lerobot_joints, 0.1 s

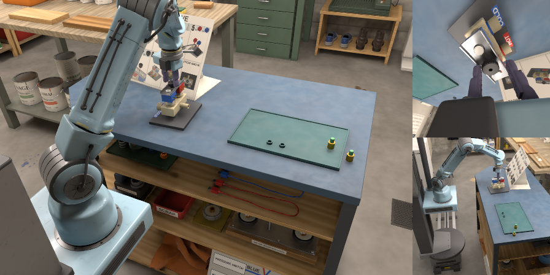R joints 30 34 46 101 -47 67 -153, 557 14 135, 0 -1 -100, 32 95 0, 40. Torso joints 462. Base. Camera -338 -541 675, 72 36 -59, 42 -90 -3
{"j1.pos": 30.1, "j2.pos": 33.9, "j3.pos": 45.9, "j4.pos": 101.4, "j5.pos": -47.3, "j6.pos": 66.8, "j7.pos": -152.6, "grip.pos": 56, "t1.pos": 462.2, "forward.pos": 0.0, "left.pos": 0.0, "turn_left.pos": 0.0}

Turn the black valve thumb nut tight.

{"j1.pos": 30.2, "j2.pos": 34.0, "j3.pos": 46.0, "j4.pos": 101.3, "j5.pos": -47.3, "j6.pos": 67.0, "j7.pos": -152.9, "grip.pos": 56, "t1.pos": 462.2, "forward.pos": 0.0, "left.pos": 0.0, "turn_left.pos": 0.0}
